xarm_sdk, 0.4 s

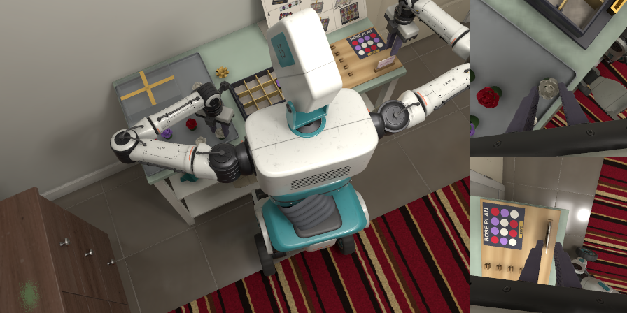R 413 -447 127, 0 0 -100, -99 -15 0, 22. L 312 238 51, 0 0 -100, -59 -81 0, 40. Base. Camera -426 208 1461, 40 0 -92, -24 -96 -11
right.set_servo_cartesian([412.6, -447.3, 127.1, -179.9, 0.2, -81.3])
right.set_gripper_position(148)
left.set_servo_cartesian([311.7, 238.1, 50.7, 179.9, 0.2, -36.1])
left.set_gripper_position(263)
base.move(0.0, 0.0, 0.0)

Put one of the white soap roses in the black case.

left.set_servo_cartesian([314.3, 228.7, 94.3, 179.8, 0.2, -36.1])
left.set_gripper_position(236)
